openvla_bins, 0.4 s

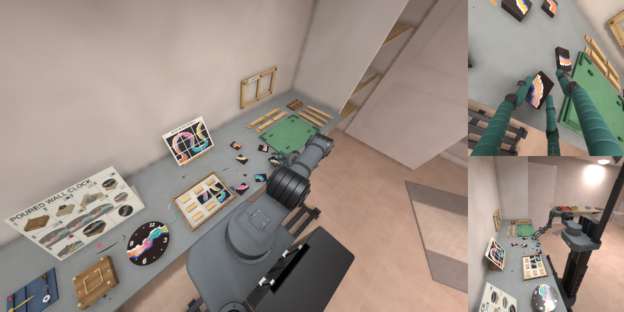R 286 19 1155, -40 -8 91, -35 -91 -23, 60. Base. Head -41 52. Camera 955, 0 -62 -78

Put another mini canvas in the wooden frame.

95 126 99 128 113 109 114 128 128 128 128 128
